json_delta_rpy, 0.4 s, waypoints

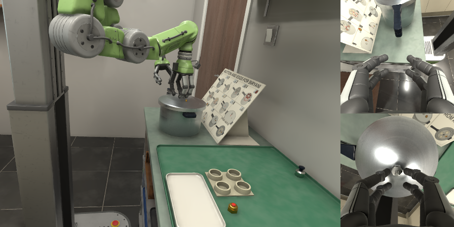R 409 81 172, 0 0 -100, 43 -90 0, 27, tips 19 -21 147, 18 22 147, -18 21 146, -18 -21 146. L 403 443 152, 12 -66 -74, -99 -2 -14, 40, tips 18 28 147, 18 -28 147, -18 -28 146, -18 28 146. Base. Camera 163 -843 409, 21 92 -33, 98 -19 10

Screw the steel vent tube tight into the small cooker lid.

{"right": {"position": {"x": 2.6, "y": -4.7, "z": -5.5}, "rotation": {"roll": 0.0, "pitch": 0.2, "yaw": 17.8}, "grip": 0.04, "thumb": {"thumb_x": -0.5, "thumb_y": 3.9, "thumb_z": 0.0}, "index": {"index_x": 0.0, "index_y": -6.0, "index_z": 0.0}, "middle": {"middle_x": 0.0, "middle_y": -5.2, "middle_z": 0.5}, "ring": {"ring_x": 0.0, "ring_y": 6.2, "ring_z": 0.5}}, "left": {"position": {"x": 0.1, "y": 0.0, "z": 0.0}, "index": {"index_x": 0.0, "index_y": 0.2, "index_z": 0.0}, "middle": {"middle_x": 0.0, "middle_y": -0.1, "middle_z": -0.1}, "ring": {"ring_x": 0.0, "ring_y": 0.1, "ring_z": -0.1}}, "base": {"forward": -0.1, "left": 0.0, "turn_left": 0.0}}
